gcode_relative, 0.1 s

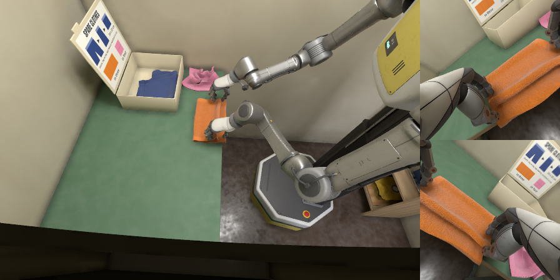R 626 -118 825, 0 0 -100, 98 22 0, 26, tips 16 34 134, 25 77 135, 6 75 135, -11 71 131. L 582 102 827, 0 0 -100, -98 -19 0, 41, tips 14 -22 135, 25 -79 135, 7 -80 135, -11 -81 131. Base. Camera 520 609 1654, 10 -49 -87, -97 -25 3

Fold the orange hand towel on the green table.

T1 G91 G1 X-0.6 Y0.4 Z5.3 A0.4 B-1.0 C0.2 S39.5
T1 M100 (thumb) -0.6 -2.3 -0.3
T1 M100 (index) 0.0 2.4 -0.4
T1 M100 (middle) 0.0 2.0 0.0
T1 M100 (ring) 0.0 1.9 0.0
T2 G91 G1 X-0.2 Y-0.2 Z5.1 A0.2 B-0.9 C-0.5 S41.8
